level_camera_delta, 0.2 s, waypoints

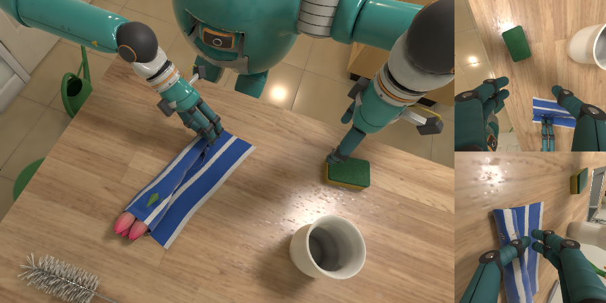R 9 567 282, 58 72 -38, 60 -69 -40, 0, tips 0 -8 144, 12 10 147, -12 10 147. L 240 432 219, 1 100 0, -55 0 -83, 70, tips 0 44 145, 12 -42 147, -12 -43 147. Base. Camera 614, 8 92 40, 100 -8 0

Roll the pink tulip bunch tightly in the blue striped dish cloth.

R507504495500497499506t500495502i500500500m500500500 L500500500500500500501t500500500i500500500m500500500 B500500500
